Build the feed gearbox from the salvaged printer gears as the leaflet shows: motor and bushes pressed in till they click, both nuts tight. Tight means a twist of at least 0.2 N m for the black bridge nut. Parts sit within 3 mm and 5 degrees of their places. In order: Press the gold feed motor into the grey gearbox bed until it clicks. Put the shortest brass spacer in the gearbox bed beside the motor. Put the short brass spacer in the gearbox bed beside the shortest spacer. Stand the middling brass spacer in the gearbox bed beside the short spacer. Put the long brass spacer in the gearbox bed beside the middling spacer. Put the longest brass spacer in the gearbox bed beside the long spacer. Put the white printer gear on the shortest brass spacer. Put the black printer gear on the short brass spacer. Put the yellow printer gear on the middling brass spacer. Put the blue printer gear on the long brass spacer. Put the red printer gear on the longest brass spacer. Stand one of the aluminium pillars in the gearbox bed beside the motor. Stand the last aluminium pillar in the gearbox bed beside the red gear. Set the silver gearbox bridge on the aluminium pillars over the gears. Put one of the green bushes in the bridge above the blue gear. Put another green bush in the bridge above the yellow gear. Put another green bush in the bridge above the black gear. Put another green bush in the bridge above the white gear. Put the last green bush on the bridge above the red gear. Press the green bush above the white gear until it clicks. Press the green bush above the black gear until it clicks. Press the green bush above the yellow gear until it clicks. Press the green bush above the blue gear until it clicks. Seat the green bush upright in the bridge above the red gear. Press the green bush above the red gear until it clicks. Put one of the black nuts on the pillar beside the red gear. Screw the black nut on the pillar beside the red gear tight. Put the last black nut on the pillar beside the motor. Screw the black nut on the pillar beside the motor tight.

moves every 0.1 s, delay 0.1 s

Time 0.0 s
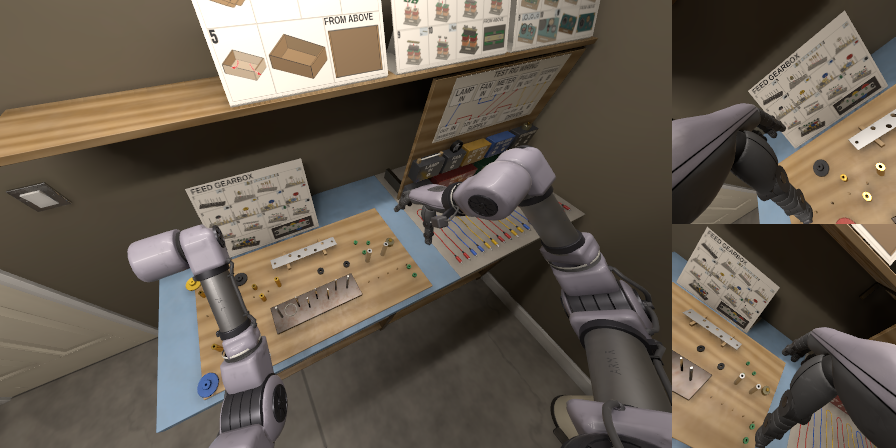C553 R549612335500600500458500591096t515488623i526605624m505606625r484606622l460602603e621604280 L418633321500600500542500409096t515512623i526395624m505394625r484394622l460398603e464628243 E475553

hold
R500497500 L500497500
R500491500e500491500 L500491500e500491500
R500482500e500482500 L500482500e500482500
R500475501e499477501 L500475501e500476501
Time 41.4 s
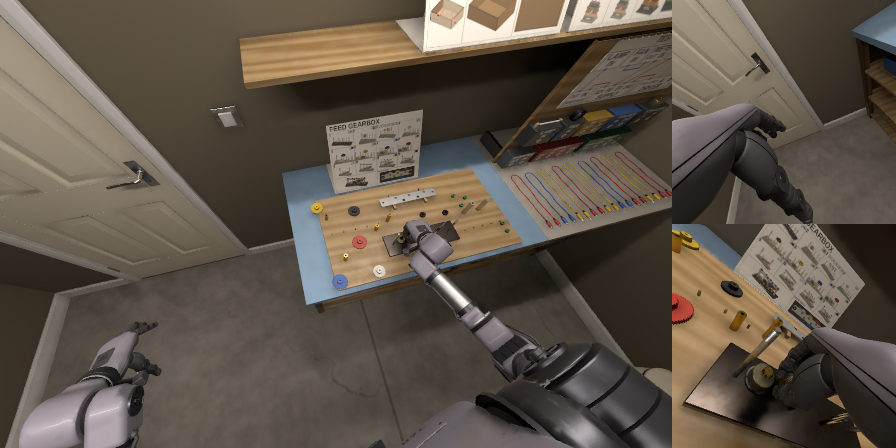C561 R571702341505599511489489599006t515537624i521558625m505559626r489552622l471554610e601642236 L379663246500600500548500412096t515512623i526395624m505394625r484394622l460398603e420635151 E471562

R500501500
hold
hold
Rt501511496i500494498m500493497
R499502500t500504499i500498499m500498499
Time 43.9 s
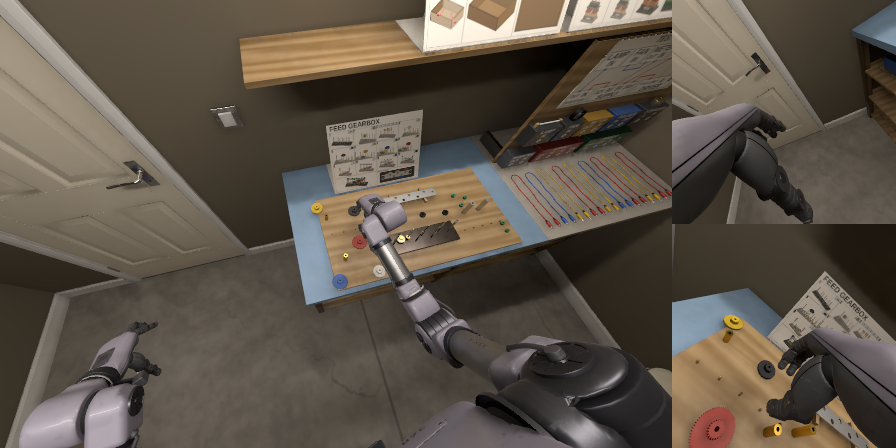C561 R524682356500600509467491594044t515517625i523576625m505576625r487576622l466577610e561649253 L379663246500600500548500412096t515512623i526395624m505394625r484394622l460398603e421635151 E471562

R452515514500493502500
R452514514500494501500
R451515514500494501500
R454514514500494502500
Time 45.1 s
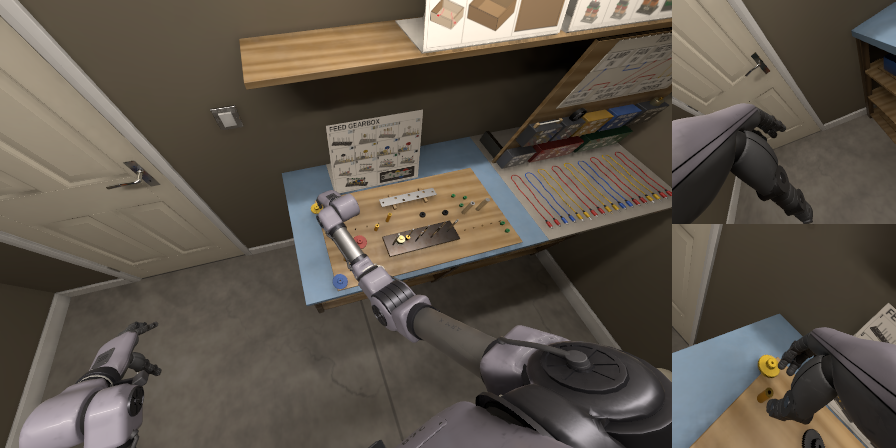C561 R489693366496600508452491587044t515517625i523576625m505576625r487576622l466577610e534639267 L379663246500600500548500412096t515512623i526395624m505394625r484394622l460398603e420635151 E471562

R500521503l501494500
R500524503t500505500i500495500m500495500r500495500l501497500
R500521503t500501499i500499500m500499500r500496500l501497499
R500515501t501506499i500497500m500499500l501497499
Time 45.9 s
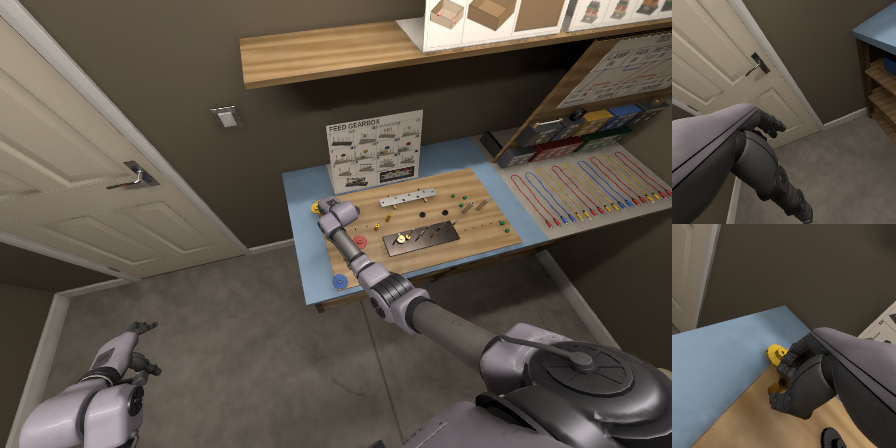C561 R489704368496600508452491587028t515527624i522569625m505569625r487569622l467571609e533636271 L379663246500600500548500412096t515512623i526395624m505394625r484394622l460398603e420635151 E471562

hold
hold
Rt501505501i500497500m500496501r499506501l499506500
Rt501505501r499507501l499505500
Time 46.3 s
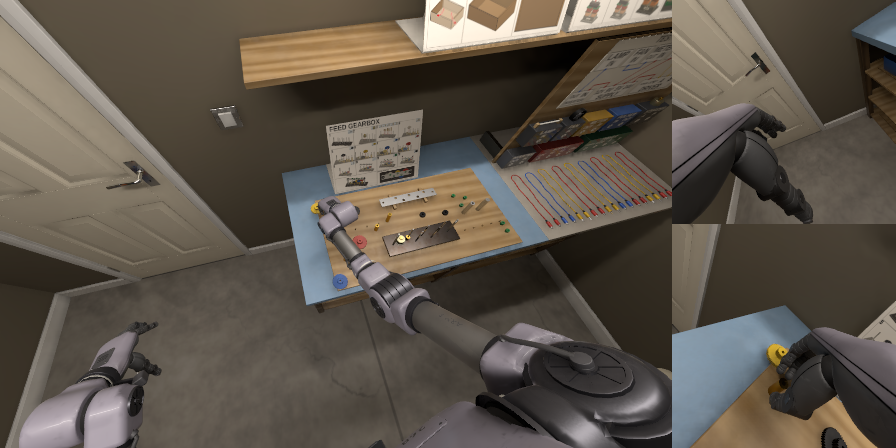C561 R489704368496600508452490587027t515526624i522568625m505569625r487569622l467569609e533636271 L379663246500600500548500412096t515512623i526395624m505394625r484394622l460398603e420635151 E471562

Rt501506501r499507501
Rt501508500i500497500m500496500r499507501l500502500
Rt501508499i500497500m500496500r499507501
Ri500497500m500496500r499506500
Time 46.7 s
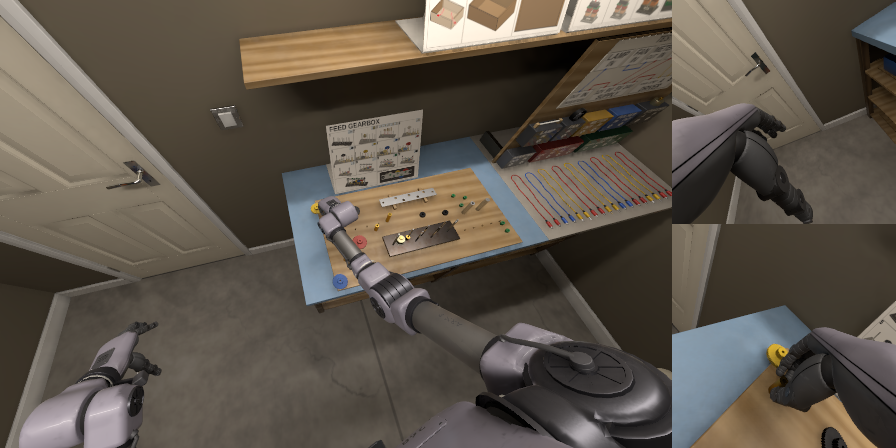C561 R489704368496600508452490587014t516534625i522564625m505563626r486578623l466575609e533636271 L379663246500600500548500412096t515512623i526395624m505394625r484394622l460398603e420635151 E471562

Rt501505499i500497500m500495499r500505500
Rt501508498i500497500m500495499r500505499
Rt502511497i500497500m500495499r500505499
Rt502512497i500497500r500505499
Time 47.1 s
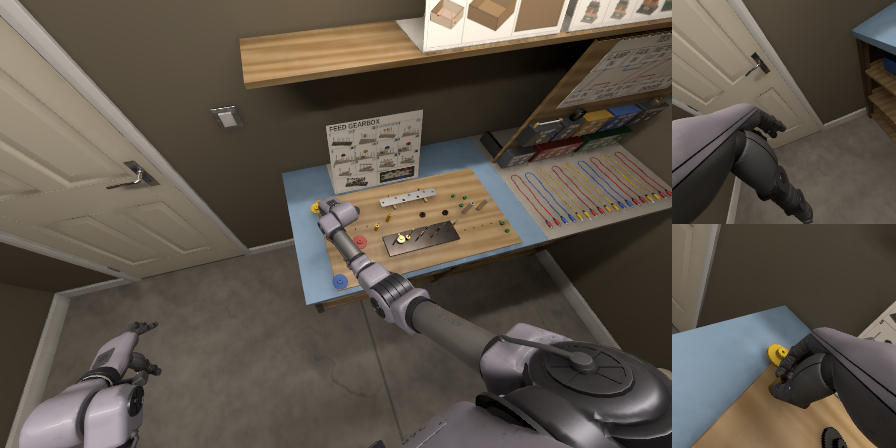C561 R489704368496600508452490587008t517538625i522562626m505560626r486585623l466575609e533636271 L379663246500600500548500412096t515512623i526395624m505394625r484394622l460398603e420635151 E471562

Rr499506499
hold
R500498500t500506498i500497500m500495498
R501489500
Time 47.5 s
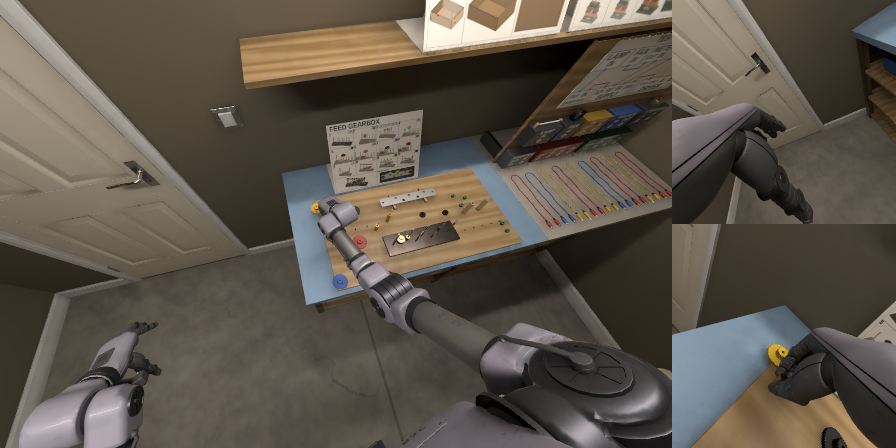C561 R489704368496600508452490587007t519540625i522564627m505561627r485591622l466575609e533636271 L379663246500600500548500412096t515512623i526395624m505394625r484394622l460398603e420635151 E471562

R505478500
R519475499501501500500
R535478498502503500500
R547483496503505501500
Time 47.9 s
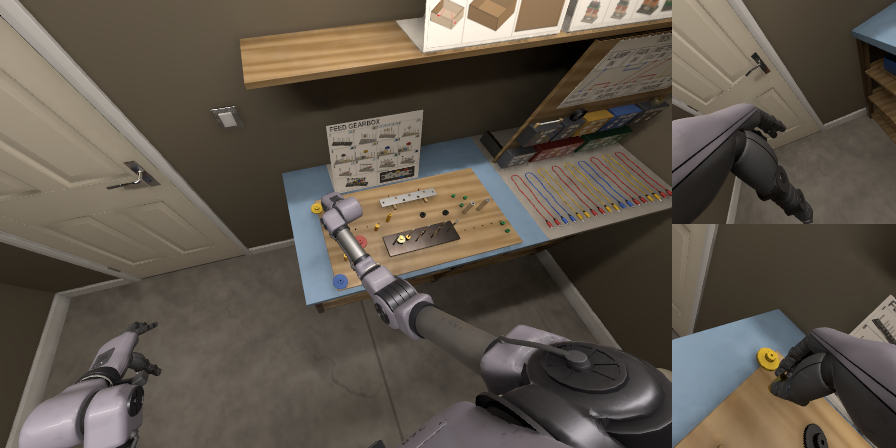C561 R494696368496599510453489588007t519539625i522563627m505560627r485591622l466575609e535639268 L379663246500600500548500412096t515512623i526395624m505394625r484394622l460398603e420635150 E471562

R551485496503505501500
R551487496502505500500
R551487497502505500500
R550487497503505500500
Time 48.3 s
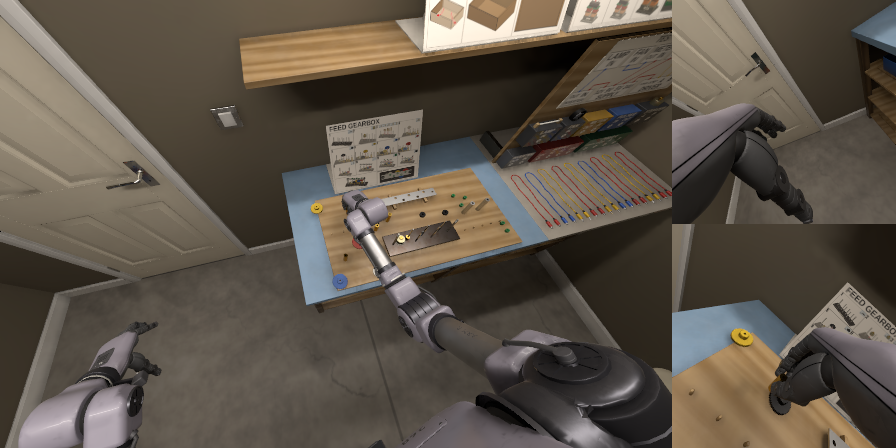C561 R515690366496599514460485590007t519539625i522563627m505560627r485591622l466575609e551645261 L379663246500600500548500412096t515512623i526395624m505394625r484394622l460398603e420634150 E471562

R552487496503505500500
R552486496503505501500
R551486496503505501500
R552486496503505501500
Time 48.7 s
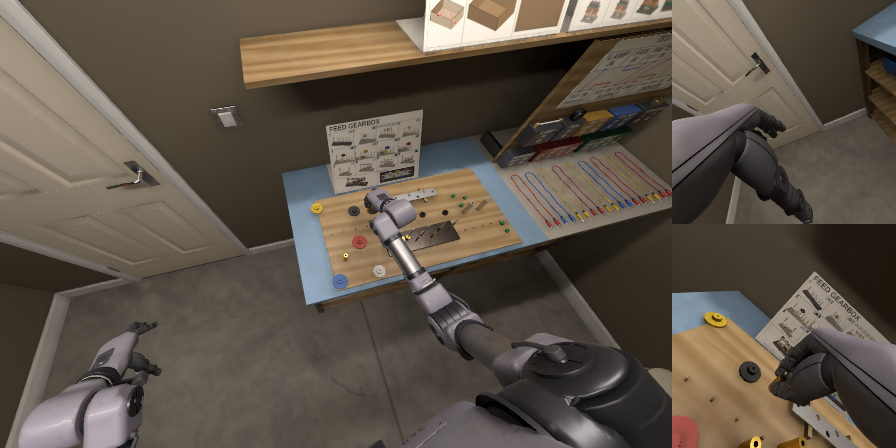C561 R536684364496598519466481592007t519539625i522563627m505560626r485591622l466575609e570647257 L379663246500600500548500412096t515512623i526395624m505394625r484394622l460398603e420634150 E471562

R551487496503505501500
R551487496503505501500
R550488496503504500500
R542492497502504500500
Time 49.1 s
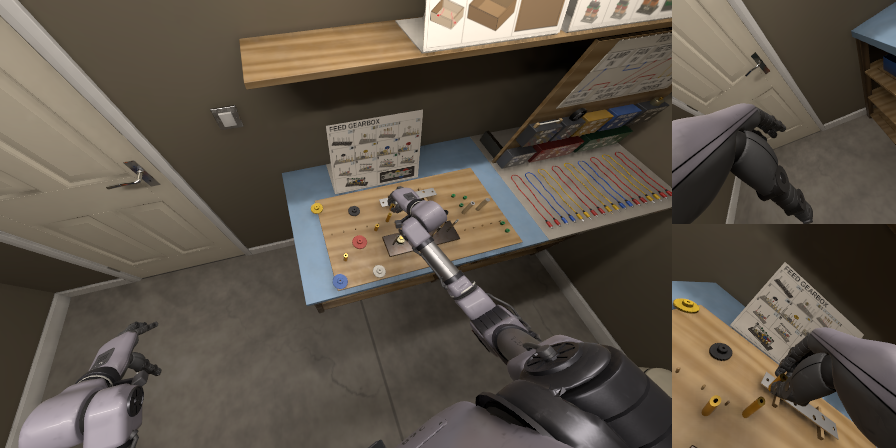C561 R557678362496597524473476593007t519539625i522563627m505560626r485591622l466575609e593642253 L379663246500600500548500412096t515512623i526395624m505394625r484394622l460398603e420634150 E471562

R530496498501503501500
R515499499
hold
R500500500
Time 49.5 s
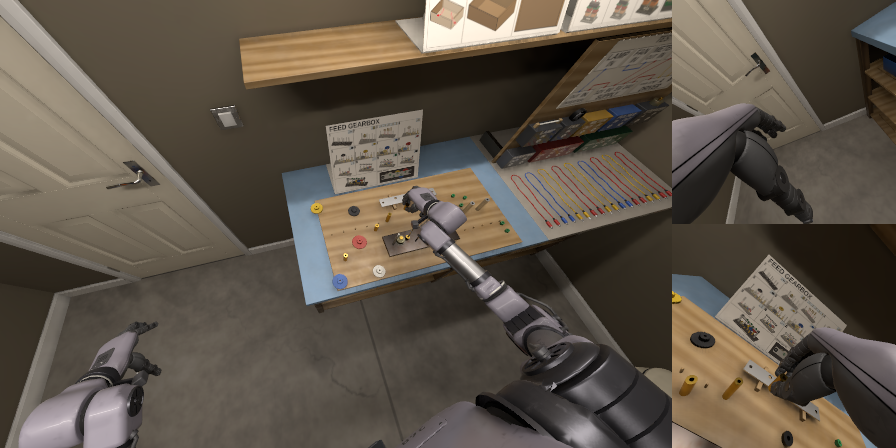C561 R568676361496597525476475594007t519539625i522563627m505560626r485591622l466575609e609634252 L379663246500600500548500412096t515512623i526395624m505394625r484394622l460398603e420634150 E471562

hold
B499499500
B490499500
B475499500
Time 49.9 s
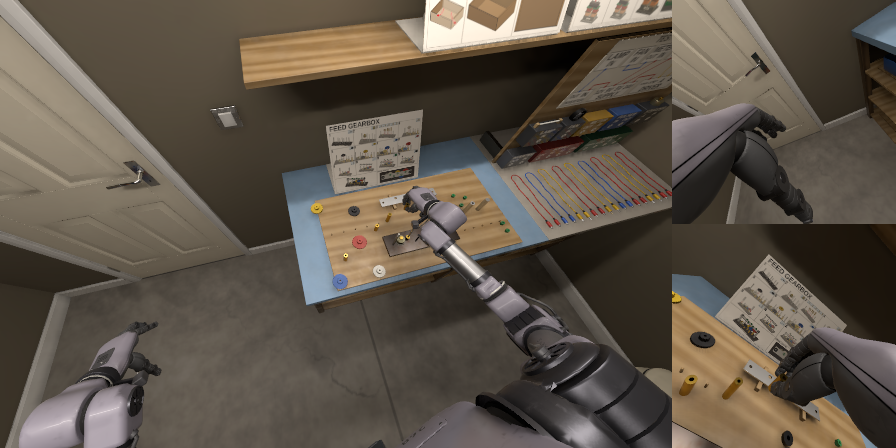C561 R568677361496597525476475594007t519539625i522563627m505560626r485591622l466575609e609634252 L379663246500600500548500412096t515512623i526395624m505394625r484394622l460398603e420635151 E471562

B459500501
B449499501
B449499501
R500499501501500500500 B456499500
